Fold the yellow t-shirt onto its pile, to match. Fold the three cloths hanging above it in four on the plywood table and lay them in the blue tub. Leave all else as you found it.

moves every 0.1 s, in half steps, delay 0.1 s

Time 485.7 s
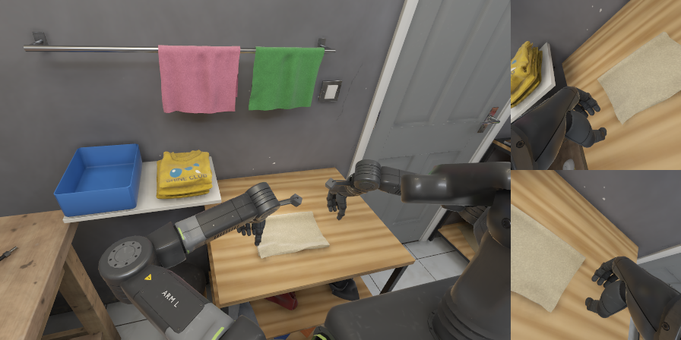C536 R581661415507598484476517596034t515522624i521571625m504572625r488572622l473574609e659611375 L510661384504598483524483405034t515478624i521429625m504429625r487428621l472426610e450616323

R498496514508464501500 L520496500508536499500
R498496514508464503500e514498492 L518496499508536499500
R498496514508462503500e514498492 L518496499508536499500
R497496516508462503500e511500494 L520496500508538499500
R495498515506462503500 L524498500506538499500
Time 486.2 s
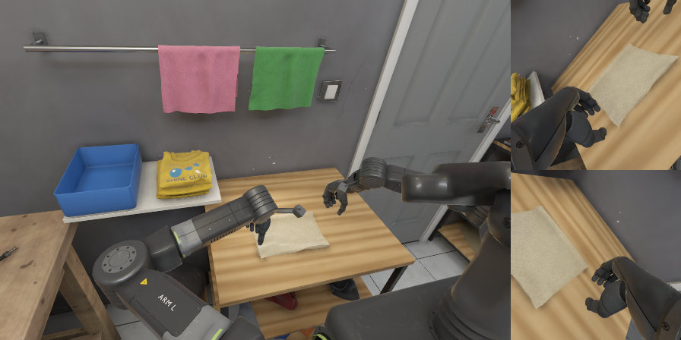C536 R580660420509599493445511583034t515522624i521571625m504572625r488572622l473574609e663611373 L515660385499599490492490401034t515478624i521429625m504429625r487428621l472426610e448617321

R495498515506464503500 L526498503504538499500
R495498517506464503500 L532500504505536497500
R493500517506462503500 L538500505507536497500
R489500516506462503500 L544500506507538497500
R487500516506462503500 L547500509504538499500e518500524
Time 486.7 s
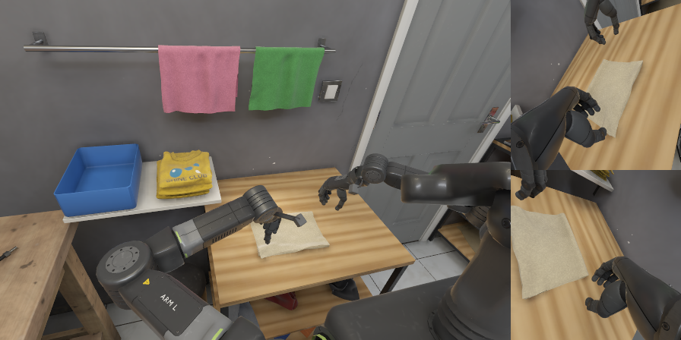C536 R578660425507600501418505558034t515522624i521571625m504572625r488572622l473574609e663613373 L525660387498600496456495411034t515478624i521429625m504429625r487428621l472426610e450619323

R487502516506462503500 L553500510503538496500e523500529
R487502516504462503500 L557502512505536497500e527504531
R485502516504462503500 L561504511505536497500
R485502514504462503500 L563504511503538496500
R486504510506462503500 L567502514503538496500
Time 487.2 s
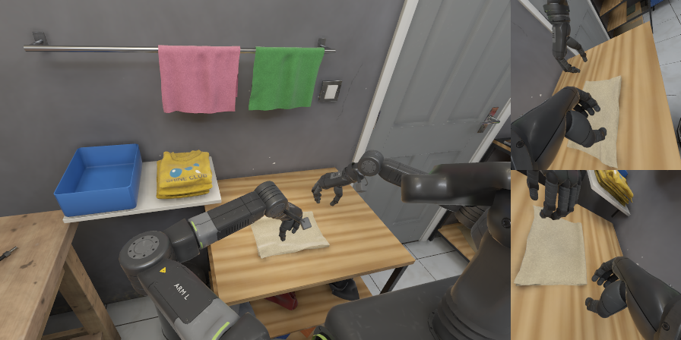C536 R575662430503600507404501527034t515522624i521571625m504572625r488572622l473574609e658616375 L540662390499600499428499431034t515478624i521429625m504429625r487428621l472426610e458620331

R487506506504462503500 L570504515502536498500
R487508502504464503500 L574508517502536498500
R486514499502464500500 L580514521502536498500
R486518499502466500500e468510510 L583518523501534496500
R486522498502468502500e468510510 L586522522501532496500
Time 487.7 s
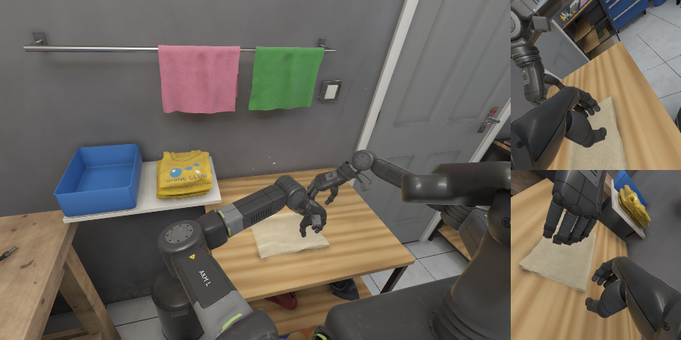C536 R571664431499600509400500497034t515522624i521571625m504572625r488572622l473574609e652619377 L558664395500600500411500455034t515478624i521429625m504429625r487428621l472426610e470623341

R488532498502470502500 L579530523502528498500
R488546498502476500500 L570544519502524498500
R491552496502482500500 L548552513502518498500
R494548497 L521550506
R498536498 L502536498e509514497
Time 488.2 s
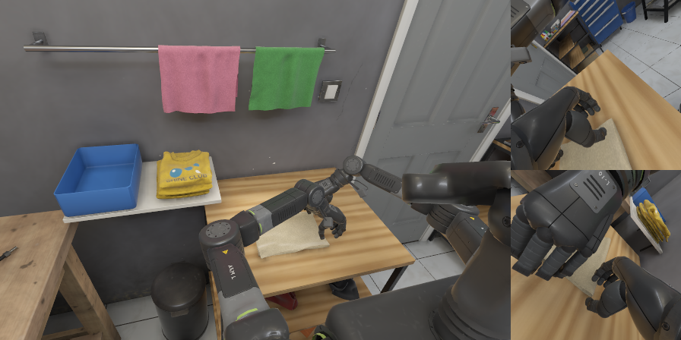C536 R569677432496599510403498475034t515522624i521571625m504572625r488572622l473574609e644626379 L576677401502600500403502476034t515478624i521429625m504429625r487428621l472426610e490630349

L499516496
R498502498 L498502498
L498498498500500500500
hold
hold
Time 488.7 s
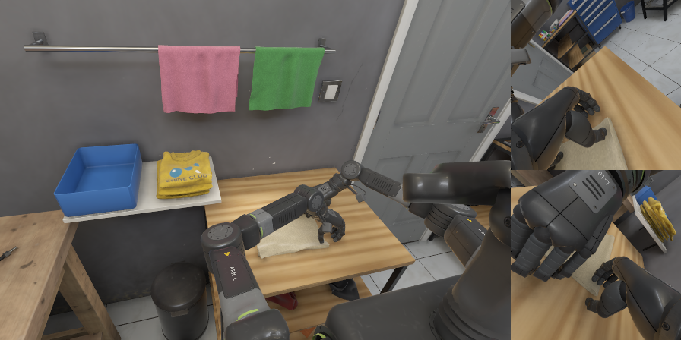C536 R569679432496599510403498475034t515522624i521571625m504572625r488572622l473574609e644627378 L575679401502600500403502476034t515478624i521429625m504429625r487428621l472426610e490631348

hold
R496496497
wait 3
L498498498
R498498498 L498500498
R498500498 L498502498
R498502498 L498502498
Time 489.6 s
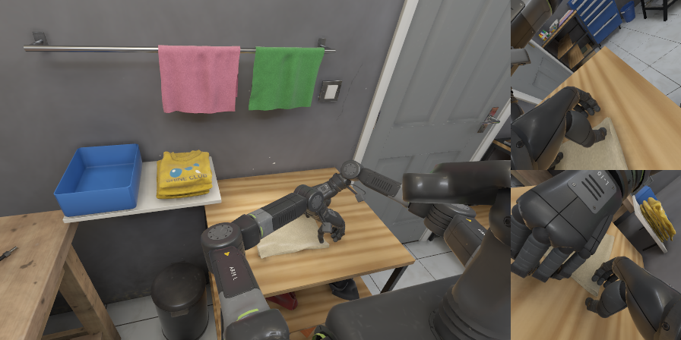C536 R568679432496599510403498475034t515522624i521571625m504572625r488572622l473574609e644627378 L575679401502600500403502476034t515478624i521429625m504429625r487428621l472426610e490631348

L498502498
hold
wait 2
R500498498
R500500498 L498500498
hold
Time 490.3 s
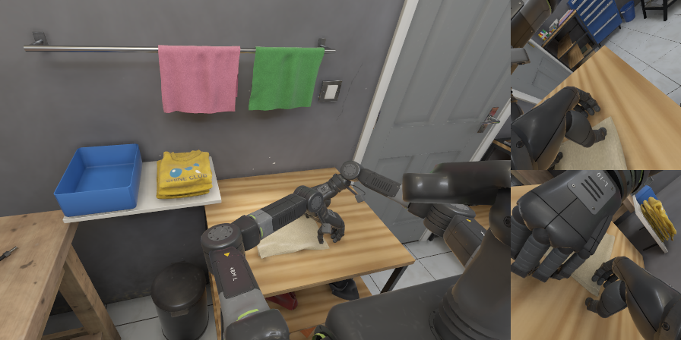C536 R568680432496599510403498475034t515522624i521571625m504572625r488572622l473574609e643627378 L575680401502600500403502476034t515478624i521429625m504429625r487428621l472426610e490631348

R498500498 L498502498
R498502498 L498502498
L498504498
hold
hold
Ri500500501
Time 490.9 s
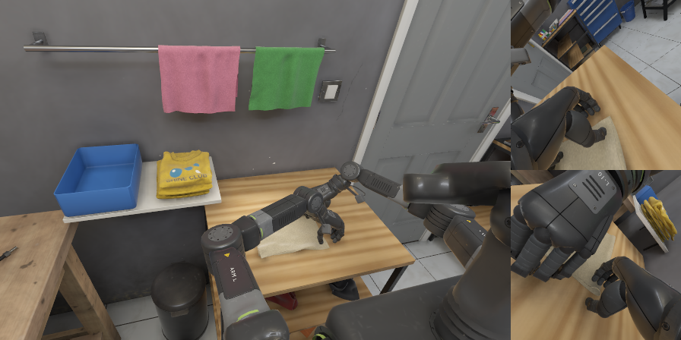C536 R568681432495599510403498475034t515522624i521571625m504571625r488572622l473574609e643627378 L575680401502600500403502475034t515477624i521429625m504429625r487428621l472426610e490631348

hold
R498500500 Lt500501500
Ri501500500
hold
hold
Ri500501500 Lt499501501
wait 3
Ri500500501m500499500r500499500l500499500 Lt500499500i500501500l500501500
Rt500504500i500496500m500495500r500495500l500495500 Lt500494500i500505500m500504500r500504500l500504500
Ri500495500 L498502498
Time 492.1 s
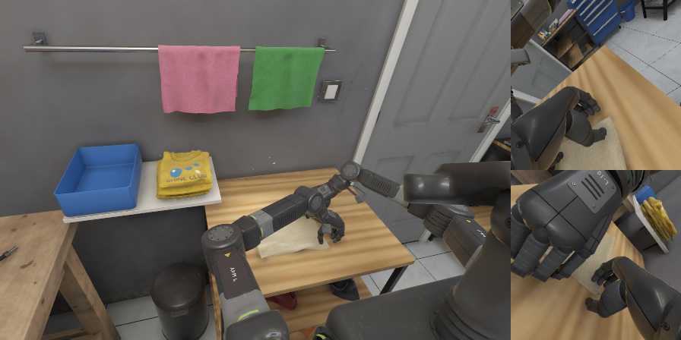C536 R568681432495599510403498475033t515522624i521571625m504571625r488572622l473574609e643627378 L575680401502600500403502475034t515477625i521429625m504429625r487428621l472426610e490631348

Rt500504500i500493499m500495500r500495500l500495500 Lt500494500i500505500m500504500r500504500l500505500
Rt500503500i500494500m500495500r500495500l500495500 Lt500494499i500505500m500504500r500504500l500505500
Rt500503500i500495500m500495500r500495500l500495500 L500502498t500494499i500505500m500504500r500504500l500505500
Rt500503500i500495500m500495500r500495500l500495500 Lt500495500i500505500m500504500r500504500l500506500
Rt500504500i500494500m500495500r500495500l500495500 L500500498t500496500i500505500m500504500r500504500l500506500
